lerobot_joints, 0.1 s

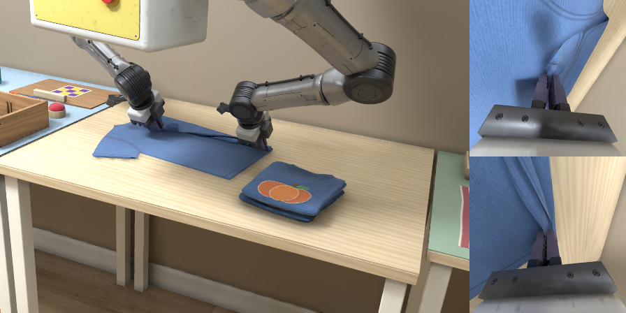R joints 54 32 -107 109 9 -72 9, 426 -104 804, 57 3 -82, 82 5 57, 4. L joints 55 43 -119 123 0 -78 23, 342 186 805, 57 3 -82, 82 5 57, 8. Torso joints 502. Base. Camera -785 -737 1325, 80 46 -38, 53 -85 8
{"right_j1.pos": 53.9, "right_j2.pos": 32.1, "right_j3.pos": -106.9, "right_j4.pos": 109.4, "right_j5.pos": 9.4, "right_j6.pos": -72.2, "right_j7.pos": 9.1, "right_grip.pos": 4, "left_j1.pos": 55.0, "left_j2.pos": 42.7, "left_j3.pos": -119.0, "left_j4.pos": 122.5, "left_j5.pos": 0.3, "left_j6.pos": -78.0, "left_j7.pos": 23.4, "left_grip.pos": 9, "t1.pos": 501.7, "forward.pos": 0.0, "left.pos": 0.0, "turn_left.pos": 0.0}

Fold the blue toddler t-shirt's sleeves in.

{"right_j1.pos": 54.0, "right_j2.pos": 32.2, "right_j3.pos": -106.8, "right_j4.pos": 109.7, "right_j5.pos": 9.5, "right_j6.pos": -72.4, "right_j7.pos": 9.0, "right_grip.pos": 27, "left_j1.pos": 55.1, "left_j2.pos": 42.8, "left_j3.pos": -118.9, "left_j4.pos": 122.9, "left_j5.pos": 0.4, "left_j6.pos": -78.2, "left_j7.pos": 23.3, "left_grip.pos": 27, "t1.pos": 501.7, "forward.pos": 0.0, "left.pos": 0.0, "turn_left.pos": 0.0}
